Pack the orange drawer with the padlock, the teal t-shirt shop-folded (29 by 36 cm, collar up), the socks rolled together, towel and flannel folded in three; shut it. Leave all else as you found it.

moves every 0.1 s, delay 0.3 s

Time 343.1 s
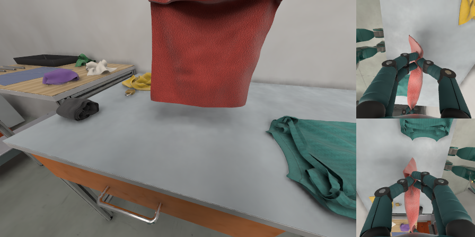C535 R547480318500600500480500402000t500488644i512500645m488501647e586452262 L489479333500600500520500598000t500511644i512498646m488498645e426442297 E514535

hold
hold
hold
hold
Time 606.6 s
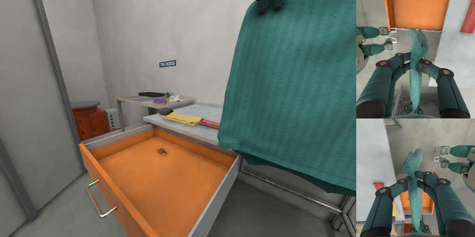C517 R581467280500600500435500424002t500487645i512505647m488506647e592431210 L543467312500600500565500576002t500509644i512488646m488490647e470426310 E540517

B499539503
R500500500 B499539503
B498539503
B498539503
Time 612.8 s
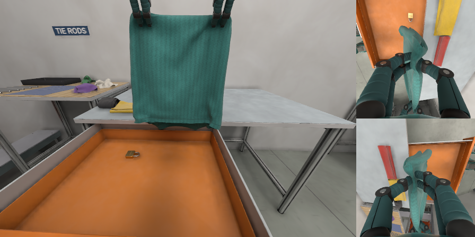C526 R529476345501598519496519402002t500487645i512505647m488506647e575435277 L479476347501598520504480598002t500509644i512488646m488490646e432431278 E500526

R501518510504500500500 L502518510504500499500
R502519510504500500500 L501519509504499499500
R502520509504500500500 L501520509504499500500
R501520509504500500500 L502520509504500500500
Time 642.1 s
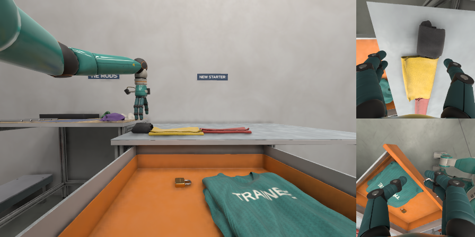C503 R582505259500600499442500418036t500473645i512526646m488526647e629472208 L454504405500599517503483598121t500570645i512432647m488431647e419465331 E534503

L492503518
L494503514
L496502510500500500500
hold
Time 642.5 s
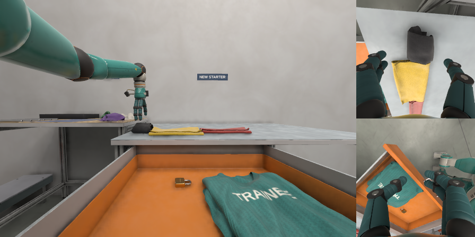C503 R582505259500600499442500418036t500473645i512526646m488526647e629472208 L451506413500599515502485599121t500570645i512432647m488431647e428466335 E534503

hold
hold
L499503502500499500500
L499506503499498500500
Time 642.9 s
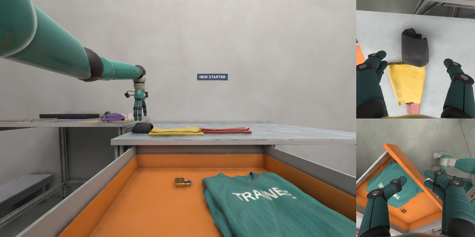C503 R582505259500600500442500418036t500473645i512526646m488526647e629472208 L450506416500599515502485599121t500570645i512432647m488431647e432466336 E534503

L499510504498498500500
L499513505498498500500
L499515505498497500500
L500517505498497500500
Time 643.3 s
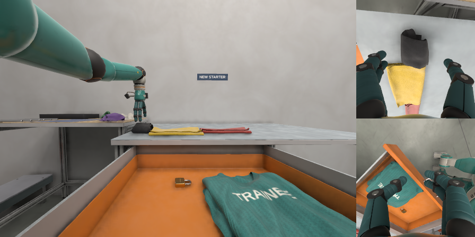C503 R582505259500600499442500418036t500473645i512526646m488526647e629472208 L449510417500599513499487599121t500570645i512432647m488431647e435466337 E534503

L500518504
L500517502
L499516501
L499514501
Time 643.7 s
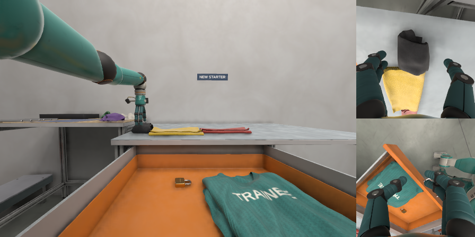C503 R582505259500600499442500418036t500473645i512526646m488526647e629472208 L449516418500599510496490599121t500570645i512432647m488431647e442468338 E534503

L501511501
L501508501
L500504500
L500501500
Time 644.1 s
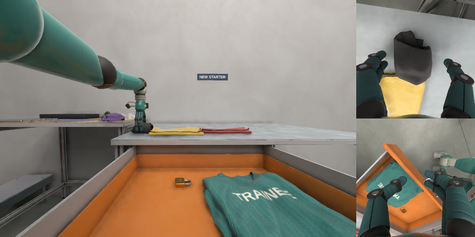C503 R582505259500600500442500418036t500473645i512526646m488526647e629472208 L449523419499599511496489599121t500570645i512432647m488431647e441471338 E534503

hold
hold
Lt500496500i500504500m500504500
Lt500488500i500512500m500512500
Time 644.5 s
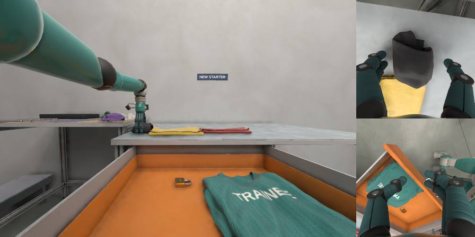C503 R582505259500600499442500418036t500473645i512526646m488526647e629472208 L449523419499599511496489599121t500570645i512432647m488431647e441472339 E534503

hold
Lt500491500i500511500m500511500
Lt500495500i500511500m500511500
Lt500495500i500512500m500512500
Lt500495500i500511500m500511500
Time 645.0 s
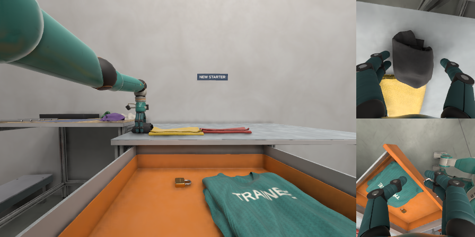C503 R582505259500600499442500418036t500473645i512526646m488526647e629472208 L449523419499599511496489599099t500559646i512443647m488442647e441472339 E534503

Lt500493500i500512500m500512500
Lt500492500i500512500m500512500
Lt500491500i500511500m500512500
Lt500491500i500505500m500505500
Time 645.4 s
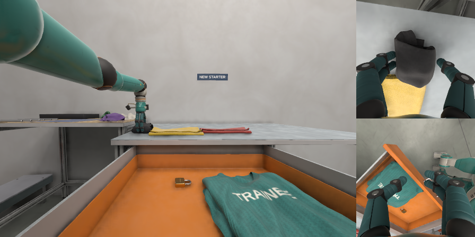C503 R582505259500600499442500418036t500473645i512526646m488526647e629472208 L449523419499599511496489599081t500553646i512455647m488455647e441472339 E534503

Lt500491500i500504500m500505500
Lt500489500
Lt500499499i500504499m500504499
Lt500496499i500508499m500507499
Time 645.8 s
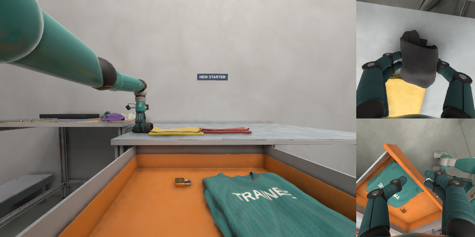C503 R582505259500600499442500418036t500473645i512526646m488526647e629472208 L449523419499599511496489599058t500541646i512466647m488466647e441472339 E534503

Lt500493498i500511498m500510498
hold
Lt500493499i500507499m500507499
Li500504500
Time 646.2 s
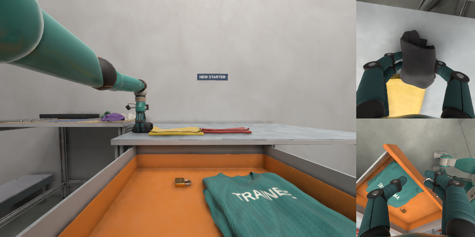C503 R582505259500600499442500418036t500473645i512526646m488526647e629472208 L449523419499599511496489599046t500535645i512473646m488472646e441472339 E534503

Lt500499501m500503501
Li500501501
Lt500501501m500501501
hold
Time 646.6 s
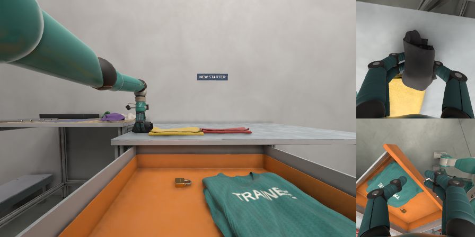C503 R582505259500600499442500418036t500473645i512526646m488526647e629472208 L449523419499599511496489599034t500530644i512479645m488478646e441472339 E534503

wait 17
L500499500t500497500i500502500m500503500
L499497500t500494499i500505499m500505499
L499494500t500492498i500507498m500507498
L499493499t500492498i500507498m500507498
L499492499499500500500t500494499i500506499
L499491499t500495499m500504499
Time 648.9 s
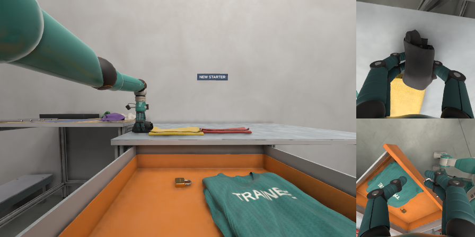C503 R582505259500600499442500418036t500473645i512526646m488526647e629472208 L448522419499599511496489599030t500528645i512481646m488481646e441471338 E534503

L500491498500500500500t500498500m500503500
L499491498t500499500i500501500m500502500
L499491497t500500501i500500501m500501501
L500491497501500500500t500501501m500500501
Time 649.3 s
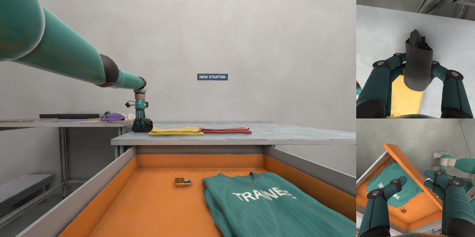C503 R582505259500600499442500418036t500473645i512526646m488526647e629472208 L448518419500600510496490599020t500522644i512486645m488485645e441469338 E534503

L500491496i500500501
L500491496
L501491496501500500500
L501492495
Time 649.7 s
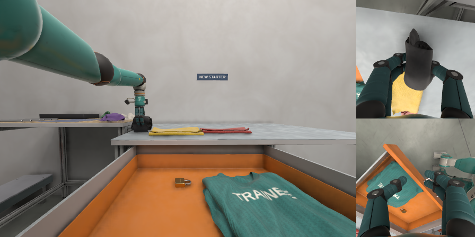C503 R582505259500600499442500418036t500473645i512526646m488526647e629472208 L448514417499599511496489599023t500525645i512485646m488484647e437468338 E534503

L500492495
L500493495
L501495496
L500497497
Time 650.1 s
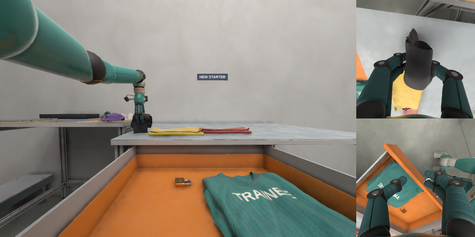C503 R582505259500600499442500418036t500473645i512526646m488526647e629472208 L448511415499599512496488599023t500525645i512485647m488484647e432467336 E534503

L500498499501500500500
hold
hold
Lt500500501
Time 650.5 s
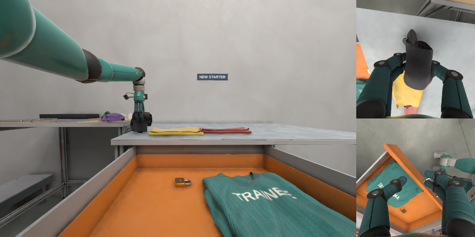C503 R582505259500600499442500418036t500473645i512526646m488526647e629472208 L448509414499599512496488599023t500525645i512485647m488484647e430467336 E534503

hold
hold
Lt500499499
Lt500498499
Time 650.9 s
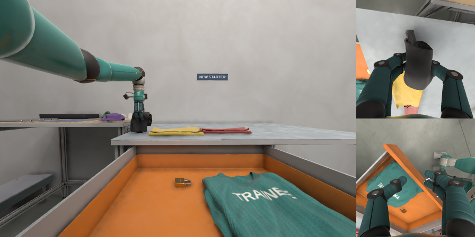C503 R582505259500600499442500418036t500473645i512526646m488526647e629472208 L449509414499599513496487599024t500525646i512485647m488484647e430467336 E534503

Lm500502500
hold
hold
hold
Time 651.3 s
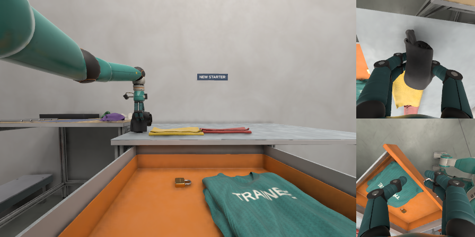C503 R582505259500600499442500418036t500473645i512526646m488526647e629472208 L449509414499599513496487599023t500525646i512485647m488485647e430467336 E534503

L500498495
L500497490
L501495484
L502494479501501500500
L502494475
L503494474500501500500
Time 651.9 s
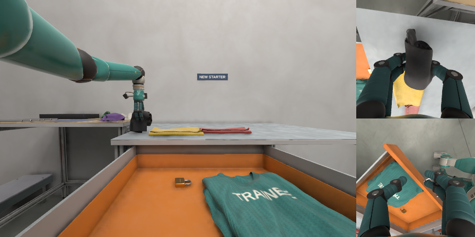C503 R582505259500600499442500418036t500473645i512526646m488526647e629472208 L449508410499599513496487599023t500525646i512485647m488485647e424466334 E534503

L504495474500501500500
L504496474501501500500
L504498474501501500500
L505499474
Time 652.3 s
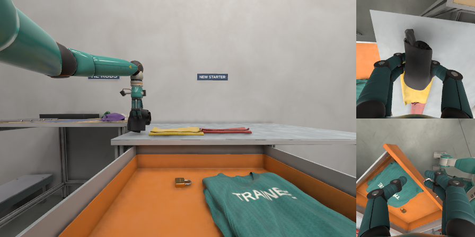C503 R582505259500600499442500418036t500473645i512526646m488526647e629472208 L450506401499599515497485599023t500525646i512485647m488485647e412463328 E534503

L508500473501500500500
L510501473
L511501473501500500500
L512501474
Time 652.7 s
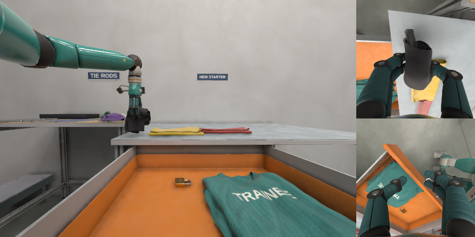C503 R582505259500600499442500418036t500473645i512526646m488526647e629472208 L452505389499599517498483599023t500525646i512485647m488485647e404458321 E534503

L513501475501500500500
L514502476501501500500
L513502478501500500500
L513503482502500499500
